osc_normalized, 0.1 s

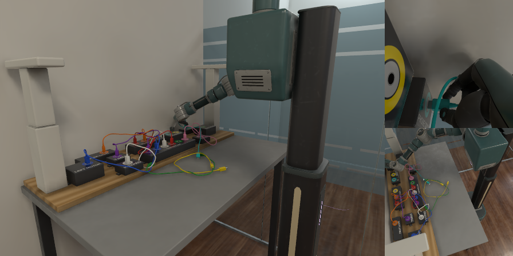R 711 -401 82, 5 -81 -58, 97 -10 22, 3, tips 11 34 124, 16 59 126, 7 45 63, -10 43 56, -22 42 51. Base. Camera -240 706 402, 61 -76 -23, -78 -62 -1

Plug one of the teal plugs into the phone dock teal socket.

[0.003, 0.001, 0.016, 0.000, 0.000, 0.000, 1.00, 0.000, 0.000, 0.000, 0.000, 0.000, 0.000, 0.000, 0.000, 0.000, 0.000, 0.000, 0.000, 0.000, 0.000, 0.000, 0.000, 0.000, 0.000]
